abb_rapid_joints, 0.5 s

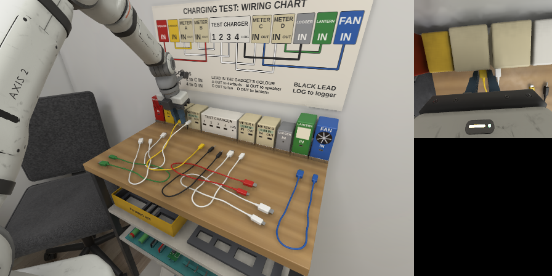R joints 25 42 86 -7 38 22, 657 -299 51, 19 -17 -97, -68 -74 0, 20. Torso joints 426. Base. Camera -108 -260 398, 85 -16 -50, -21 -98 -5
MoveAbsJ [25.3,42.5,85.6,-6.6,37.9,22.0], vmax, fine, tool0;
g_MoveTo 19.8;
Set_torso [425.9];
Set_base [0.0,0.0,0.0];

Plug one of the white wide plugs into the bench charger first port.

MoveAbsJ [25.0,39.3,87.5,-6.3,39.2,21.2], vmax, fine, tool0;
Set_base [0.0,-0.1,0.0];
